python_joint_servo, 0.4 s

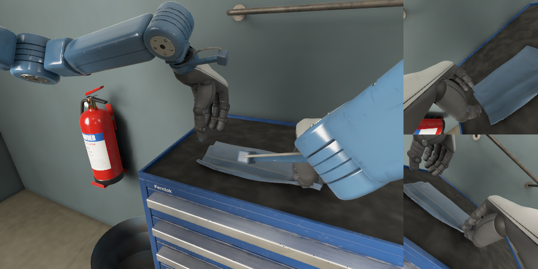R joints 9 100 -59 121 -47 -28 133, 546 -557 992, 39 1 -92, 92 10 39, 0, tips 22 56 175, 38 67 177, 6 69 177, -18 70 173, -39 73 155. L joints 61 -8 -82 89 24 -98 82, 609 -304 1037, -3 2 -100, -100 7 3, 61, tips 22 -25 176, 30 -107 178, 5 -107 178, -18 -108 173, -39 -111 155. Torso joints 545. Camera 70 -560 1303, 80 42 -43, 45 -89 -4
right.servo_j([0.160, 1.751, -1.027, 2.114, -0.819, -0.491, 2.322])
right.gripper.move(0.000)
right.move_thumb(0.022, 0.056, 0.175)
right.move_index(0.038, 0.067, 0.177)
right.move_middle(0.006, 0.069, 0.177)
right.move_ring(-0.018, 0.070, 0.173)
right.move_little(-0.039, 0.073, 0.155)
left.servo_j([1.063, -0.138, -1.425, 1.560, 0.425, -1.714, 1.423])
left.gripper.move(0.061)
left.move_thumb(0.022, -0.025, 0.176)
left.move_index(0.030, -0.107, 0.178)
left.move_middle(0.005, -0.107, 0.178)
left.move_ring(-0.018, -0.108, 0.173)
left.move_little(-0.039, -0.111, 0.155)
torso.move(0.545)

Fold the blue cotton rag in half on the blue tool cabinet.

right.servo_j([0.160, 1.752, -1.029, 2.116, -0.823, -0.494, 2.326])
right.move_thumb(0.026, 0.091, 0.160)
right.move_index(0.028, 0.051, 0.169)
right.move_middle(0.007, 0.059, 0.172)
left.servo_j([1.204, -0.154, -1.476, 1.311, 0.719, -1.518, 1.372])
